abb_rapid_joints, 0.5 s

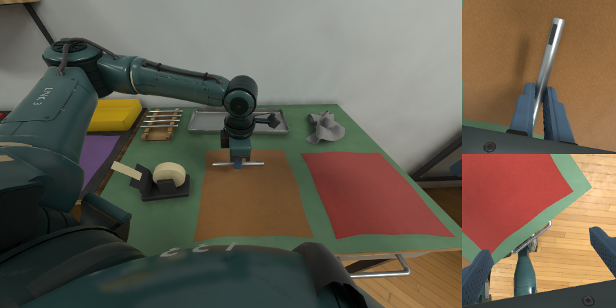R joints 129 58 -112 102 -69 97 -139, 430 -301 1021, 0 0 -100, 0 -100 0, 110. L joints 102 43 -102 118 91 -83 11, 402 152 878, 7 3 -100, -89 -45 -8, 11. Torso joints 304. Base. Head 25 45. Camera 103 34 1235, 64 30 -71, 42 -91 0
T_ROB_R: MoveAbsJ [128.7,58.3,-112.4,102.1,-68.6,97.0,-138.8], vmax, fine, tool0;
T_ROB_R: g_MoveTo 110.0;
T_ROB_L: MoveAbsJ [101.6,42.9,-102.1,118.1,91.3,-83.2,11.1], vmax, fine, tool0;
T_ROB_L: g_MoveTo 11.3;
Set_torso [304.4];
Set_base [0.0,0.0,0.0];
Set_head [25.0,45.1];

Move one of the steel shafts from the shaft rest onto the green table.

T_ROB_R: MoveAbsJ [128.9,58.2,-112.3,102.0,-68.5,97.2,-138.8], vmax, fine, tool0;
T_ROB_L: MoveAbsJ [98.3,36.3,-103.7,118.8,91.2,-78.9,18.4], vmax, fine, tool0;
T_ROB_L: g_MoveTo 0.0;
Set_torso [303.0];
Set_base [0.0,-0.1,0.0];
Set_head [24.8,45.1];
